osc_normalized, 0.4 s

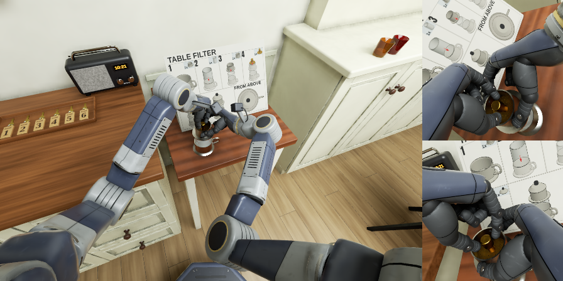R 577 22 122, -3 82 -57, 100 4 0, 52, tips 15 13 124, 24 79 125, 6 80 125, -10 43 56, -22 42 51. L 578 26 143, 0 0 -100, -91 42 0, 9, tips 10 -30 124, 21 -63 125, 7 -45 69, -10 -41 63, -22 -40 56. Base. Camera 110 0 631, 62 -1 -78, -1 -100 0

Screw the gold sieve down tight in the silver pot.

[0.000, 0.000, 0.000, 0.000, 0.000, 0.000, 0.23, 0.000, 0.000, 0.000, 0.000, 0.000, 0.000, 0.000, 0.000, 0.000, 0.000, 0.000, 0.000, 0.000, 0.000, 0.000, 0.000, 0.000, 0.000, 0.000, 0.000, 0.000, 1.00, 0.015, -0.110, -0.027, 0.009, 0.111, -0.028, 0.000, 0.000, 0.000, 0.000, 0.000, 0.000, 0.000, 0.000, 0.000, 0.000, 0.000, 0.000]
